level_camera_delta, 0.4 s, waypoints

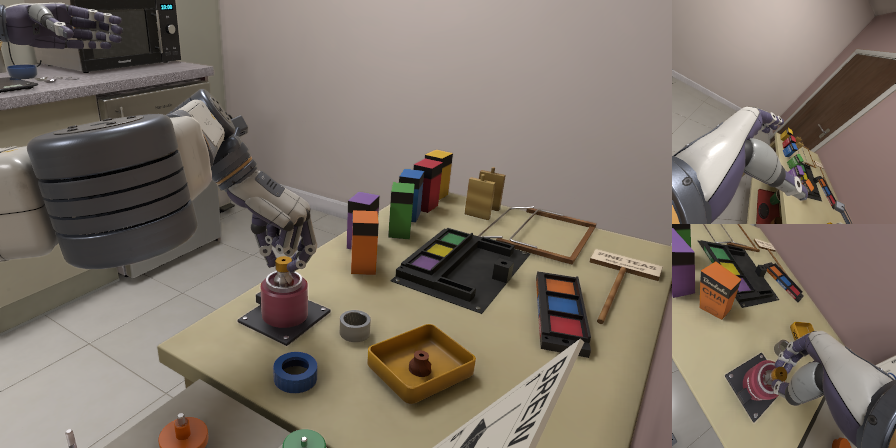R -68 371 678, 0 100 1, 99 0 -15, 16, tips 15 30 124, 24 61 125, 7 61 125, -10 43 56, -22 41 51. L -416 85 969, 93 17 -31, -32 6 -94, 96, tips 15 12 123, 21 -106 124, 4 -106 125, -13 -107 122, -28 -104 102. Camera 471, 1 42 91, 100 -2 0

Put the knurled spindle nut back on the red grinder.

R500500500499606500485t502517495i498492497m499491496r500500500l501499501 L500500500
